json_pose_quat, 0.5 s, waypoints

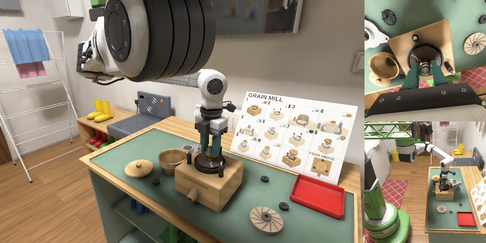R 667 96 165, 0 0 -100, -12 -99 0, 33. Camera 149 -194 516, 73 57 -38, 61 -79 -3
{"arm": {"position": [0.667, 0.096, 0.165], "rotation": [0.001, -0.998, 0.061, 0.000], "gripper": 0.033}}

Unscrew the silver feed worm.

{"arm": {"rotation": [0.001, -0.999, 0.042, 0.001], "gripper": 0.016}}
